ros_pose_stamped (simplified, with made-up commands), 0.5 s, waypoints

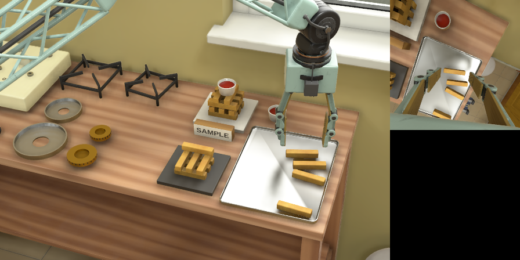R 725 697 70, -1 0 -100, 96 27 -1, 94. Base. Camera 960 -603 1131, -30 73 -62, 94 35 -4
pose: {position: {x: 0.7251, y: 0.6973, z: 0.0705}, orientation: {x: -0.603, y: -0.797, z: 0.004, w: 0.004}}
gripper: {position: 0.0943}
base: {forward: 0.0000, left: 0.0000, turn_left: 0.000}

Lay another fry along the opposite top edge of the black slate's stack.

pose: {position: {x: 0.7243, y: 0.6968, z: 0.0347}, orientation: {x: -0.604, y: -0.797, z: 0.001, w: 0.001}}
gripper: {position: 0.0944}
